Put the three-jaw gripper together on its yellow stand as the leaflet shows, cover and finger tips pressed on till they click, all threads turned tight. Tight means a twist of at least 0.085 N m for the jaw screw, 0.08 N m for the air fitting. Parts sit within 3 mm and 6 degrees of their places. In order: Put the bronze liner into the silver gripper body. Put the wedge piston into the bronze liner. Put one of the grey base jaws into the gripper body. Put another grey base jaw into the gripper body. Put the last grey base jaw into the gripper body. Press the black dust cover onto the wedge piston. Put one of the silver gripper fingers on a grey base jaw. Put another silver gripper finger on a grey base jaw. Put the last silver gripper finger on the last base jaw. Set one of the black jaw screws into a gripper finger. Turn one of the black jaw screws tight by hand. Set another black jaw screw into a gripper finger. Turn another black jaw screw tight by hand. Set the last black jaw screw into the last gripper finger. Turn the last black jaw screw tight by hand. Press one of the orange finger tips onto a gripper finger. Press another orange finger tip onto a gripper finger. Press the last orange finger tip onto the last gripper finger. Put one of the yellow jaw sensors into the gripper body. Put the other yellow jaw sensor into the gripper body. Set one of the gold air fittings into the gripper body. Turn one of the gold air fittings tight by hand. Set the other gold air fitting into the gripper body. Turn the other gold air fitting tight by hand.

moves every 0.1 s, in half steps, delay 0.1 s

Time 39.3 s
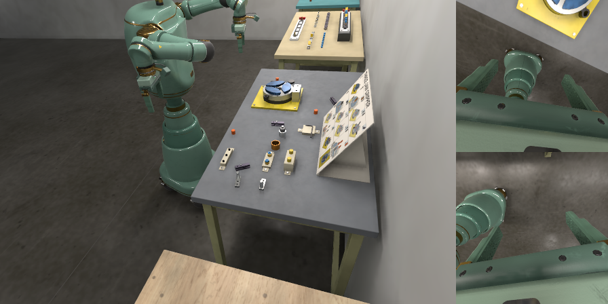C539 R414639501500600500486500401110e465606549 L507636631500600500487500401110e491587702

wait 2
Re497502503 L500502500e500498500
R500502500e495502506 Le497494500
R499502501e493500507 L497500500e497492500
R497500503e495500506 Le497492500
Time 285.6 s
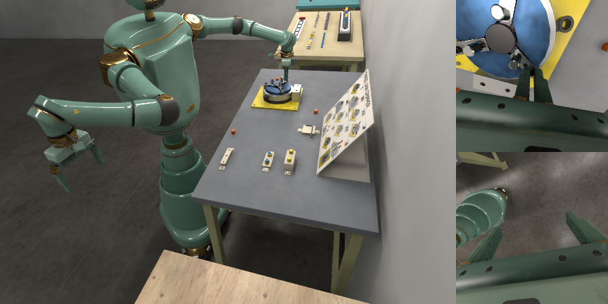C539 R381639400500600500455500411110e443606430 L565681619501600500541499591009e501612650

L499498501500428500500
L499498501501390499500
L500498500500384500500
L499500499500382500500
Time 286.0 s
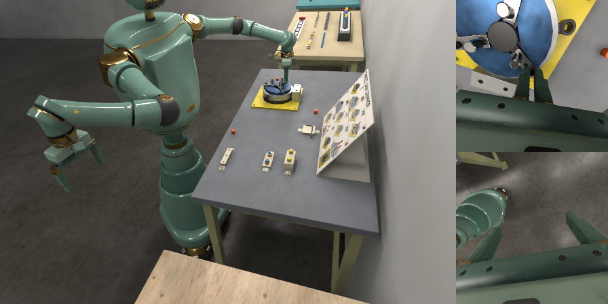C539 R381639400500600500455500411110e443606430 L565681619500600500492500600016e501611650

L499500499500382500500e503490500
L499498501501384499500
L499498501501382499500
L499500501500382500500
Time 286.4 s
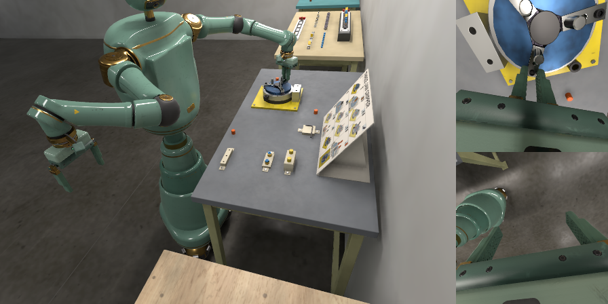C539 R381639400499600500455500411110e443606430 L565680619500600500424500565016e502610650

L500500500500384500500
L500500500500384500500
L500500500500400500484
L500498500500482500500
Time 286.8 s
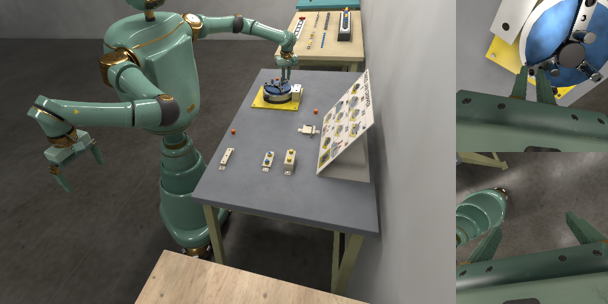C539 R381639400499600500455500411110e443606430 L565681619500600500402500481016e502609650

L499498499500570500500
L497498500500610500500
L499498501500612500500
L499498501500586500500
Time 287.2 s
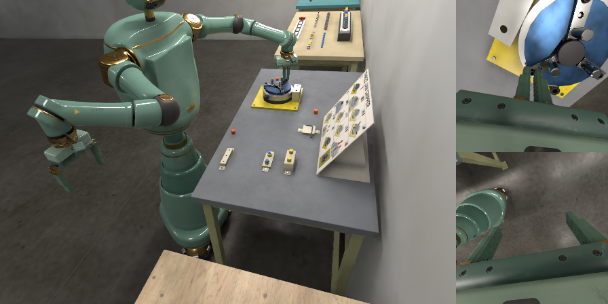C539 R381639400499600500455500411110e443606430 L565681619500600500402500520008e502610650

L499498501500472500500
hold
hold
L499498499
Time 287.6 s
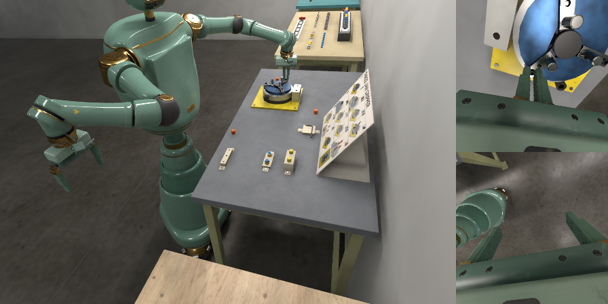C539 R381639400500600500455500411110e443606430 L565681619500600500402500518008e501610650

hold
L499498499500514500500
L500498500500560500500
L500498500500586500500
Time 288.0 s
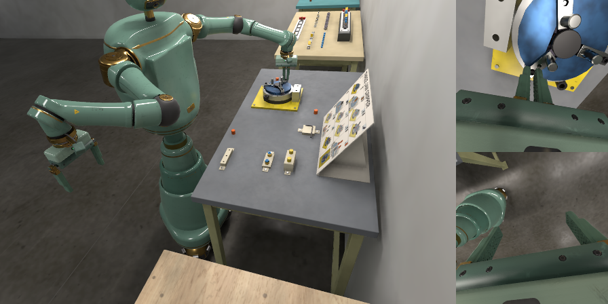C539 R381639400499600500455500411110e443606430 L565681619501600500404500528008e501610650

L500500500500556500500
hold
hold
L496498499
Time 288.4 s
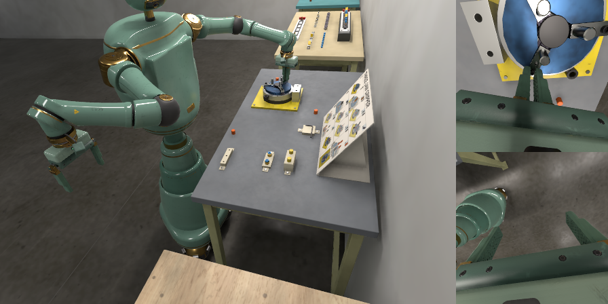C539 R381639400500600500455500411110e443606430 L565681619501600500419500558008e501611650

L493498496
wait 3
L499498499500500500500
hold
hold
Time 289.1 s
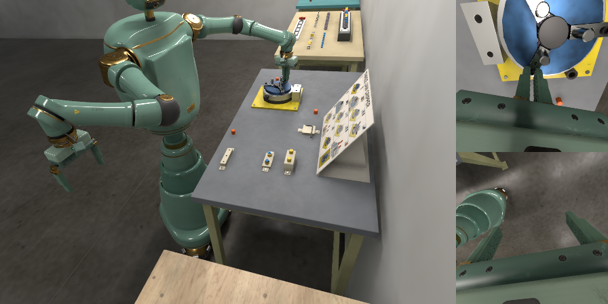C539 R381639400499600500455500411110e443606430 L565681619501600501419501558008e501611651

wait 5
L500498500500500500510
hold
hold
L499500501
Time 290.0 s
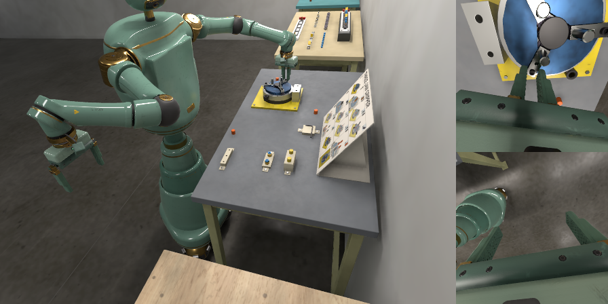C539 R381639400500600500455500411110e443606430 L565681619501600501419501558018e501611650

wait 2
L499496499
L497480497499502501500
L496466510499502501520
L490482570499500501500
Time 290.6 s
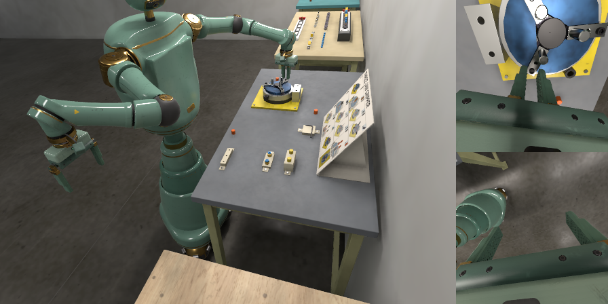C539 R381639400499600500455500411110e443606430 L565678619501600500419501559018e501610651

L486508631
L486526645499500501500
L487532627
L489536607
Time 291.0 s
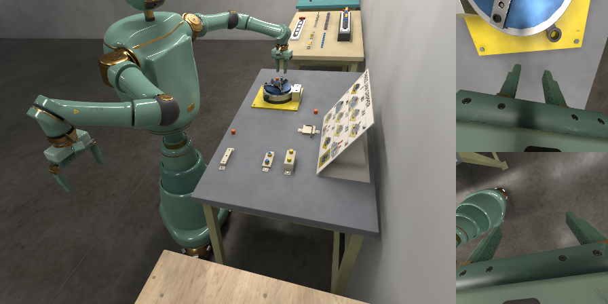C539 R381638400500600500455500411110e443606430 L562681648500600499419500559038e493605659

L491536590501500501500
L493534570
L495530550
L497516527
